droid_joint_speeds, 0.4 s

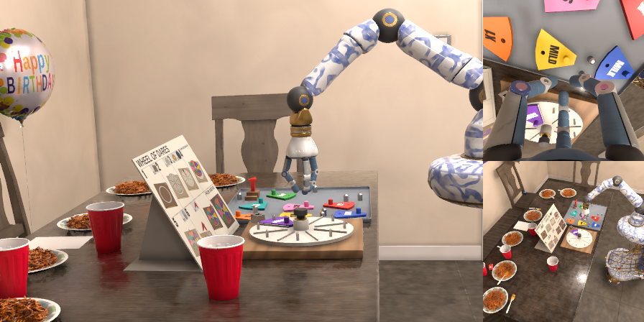R joints 16 48 29 90 -29 48 -144, 577 32 855, 0 0 -100, -98 21 0, 24, tips 0 -20 147, 17 10 146, -17 10 147. Torso joints 537. Base. Camera 403 2193 1292, 16 -97 -16, -99 -15 -5

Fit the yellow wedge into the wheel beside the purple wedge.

[0.06, 0.15, -0.07, 0.04, -0.10, -0.18, -0.09, 0.83, 0.000, 0.000, 0.000, 0.000, 0.000, 0.000, 0.000, 0.000, 0.000, 0.000, 0.000, 0.000, 0.000]
